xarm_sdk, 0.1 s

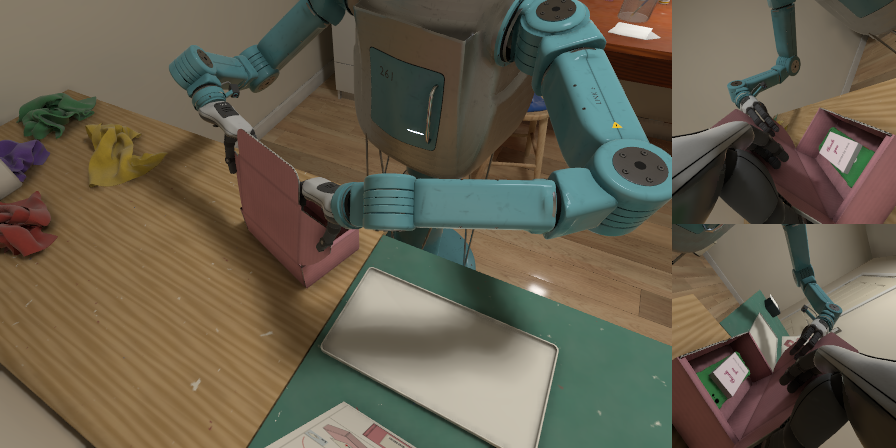R 506 -104 160, 27 30 -91, -9 95 29, 66, tips 14 6 124, 21 88 125, 5 87 125. L 512 108 161, 26 -31 -91, 15 95 -28, 66, tips 14 -6 125, 21 -87 126, 5 -87 125. Base. Camera 757 484 664, -42 -52 -75, -73 68 -6
right.set_servo_cartesian([505.6, -103.7, 159.7, 162.6, 16.8, -179.5])
right.set_gripper_position(588)
right.move_thumb(13.7, 5.8, 124.5)
right.move_index(21.0, 87.6, 125.4)
right.move_middle(4.9, 86.9, 125.1)
left.set_servo_cartesian([511.9, 108.1, 161.5, -162.8, 17.1, 176.0])
left.set_gripper_position(587)
left.move_thumb(13.6, -5.6, 124.6)
left.move_index(21.1, -86.8, 125.6)
left.move_middle(4.9, -86.9, 125.2)
base.move(0.0, 0.0, 0.0)

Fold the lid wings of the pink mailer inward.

right.set_servo_cartesian([497.9, -98.3, 157.0, 160.4, 18.2, -188.7])
right.set_gripper_position(583)
right.move_thumb(15.5, 6.6, 124.6)
right.move_index(21.0, 88.3, 125.6)
right.move_middle(4.4, 87.3, 125.2)
left.set_servo_cartesian([503.4, 104.0, 158.8, -160.5, 18.3, 185.2])
left.set_gripper_position(570)
left.move_thumb(15.6, -7.6, 124.6)
left.move_index(21.1, -84.8, 125.6)
left.move_middle(3.9, -85.9, 125.2)
base.move(0.0, -0.2, 0.0)
